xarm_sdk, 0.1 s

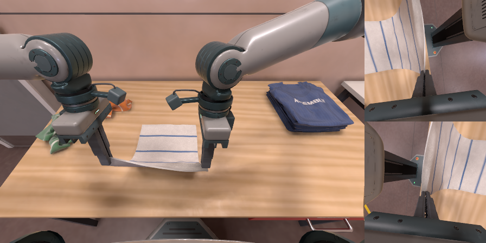R 308 -65 1052, -26 0 -97, 97 -1 -26, 3. L 311 207 1065, -26 0 -97, -97 1 26, 3. Base. Head 0 50. Camera 132 1 1439, 64 0 -77, 0 -100 0
right.set_servo_cartesian([308.0, -65.0, 1052.3, -164.9, 0.0, 89.6])
right.set_gripper_position(19)
left.set_servo_cartesian([310.5, 206.7, 1065.3, 164.9, 0.1, -90.5])
left.set_gripper_position(19)
base.move(0.0, 0.0, 0.0)
head.move(-0.1, 50.1)

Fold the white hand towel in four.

right.set_servo_cartesian([287.2, -65.2, 1052.4, -159.3, 0.6, 89.7])
right.set_gripper_position(37)
left.set_servo_cartesian([288.7, 207.6, 1066.2, 159.3, 0.0, -90.6])
left.set_gripper_position(14)
